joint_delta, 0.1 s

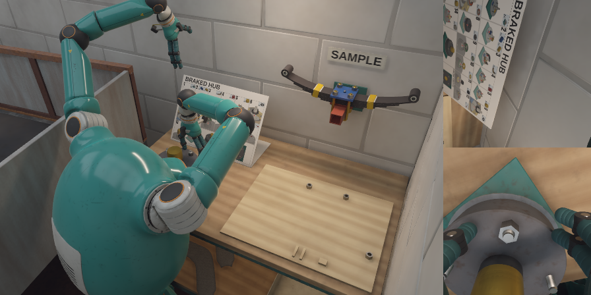R joints 110 9 -84 77 -78 80 -6, 366 160 118, 0 -1 -100, 7 -100 1, 77, tips 0 -50 146, 12 45 147, -12 43 147. L joints 149 80 -118 88 -72 80 57, 518 356 438, 48 10 -87, 76 44 47, 126, tips 0 86 138, 12 -85 140, -12 -86 139. Torso joints 485. Base. Camera -316 -777 1010, 53 60 -61, 73 -68 -4

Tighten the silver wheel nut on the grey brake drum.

R508487496490508495617484t500507500i500489500m500488500 Lt500500500i500501501m500500500
